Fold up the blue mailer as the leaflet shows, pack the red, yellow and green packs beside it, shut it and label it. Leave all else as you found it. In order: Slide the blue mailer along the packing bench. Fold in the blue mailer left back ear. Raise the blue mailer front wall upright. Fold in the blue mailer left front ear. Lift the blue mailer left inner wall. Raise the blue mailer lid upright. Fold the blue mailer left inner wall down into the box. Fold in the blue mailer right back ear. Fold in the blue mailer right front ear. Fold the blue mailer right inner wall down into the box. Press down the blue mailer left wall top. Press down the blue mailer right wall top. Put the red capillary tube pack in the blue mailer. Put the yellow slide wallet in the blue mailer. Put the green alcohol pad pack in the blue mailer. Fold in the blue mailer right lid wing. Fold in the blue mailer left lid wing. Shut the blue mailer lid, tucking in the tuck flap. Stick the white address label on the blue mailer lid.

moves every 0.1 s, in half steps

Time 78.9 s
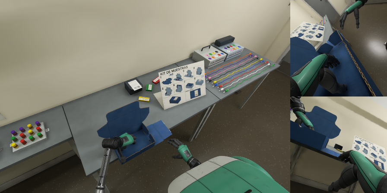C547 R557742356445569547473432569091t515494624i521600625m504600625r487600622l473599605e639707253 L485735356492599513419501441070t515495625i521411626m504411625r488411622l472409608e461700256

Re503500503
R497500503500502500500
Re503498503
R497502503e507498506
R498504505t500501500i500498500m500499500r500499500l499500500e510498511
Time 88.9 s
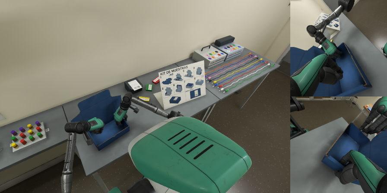C547 R473729398516598513427521435004t514538622i517556623m504557622r488556620l473559609e558695381 L440710368493599512429504430000t514461624i521452625m504451625r488449621l473447610e430693270

Li501499500 B528500514
B524500512
B519500510
B513500507
Lt500496499 B507500504
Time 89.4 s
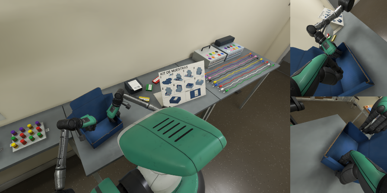C547 R461729404516598514430521432004t515538622i520556623m504557622r488557620l473559609e546695391 L430710372493599512431504427000t514461624i522452625m504451625r488449621l473447610e423693274

hold
hold
hold
hold
R498500501500500500500 L491500500512504483500
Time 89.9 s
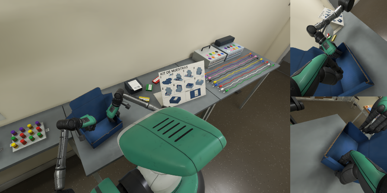C547 R461729404515598514430521432004t515538622i520556623m504557622r488557620l473559609e545695392 L430710372494599513431506428000t514461624i522452625m504451625r488449621l473447610e422693274

L482500499523506465500
L479500497529508458500
R500502500 L479500497529508458500
L479504498528508461500i500498500
R500502500498500501500t503526488i500486494m500496499r500498499 L482508499528508461500
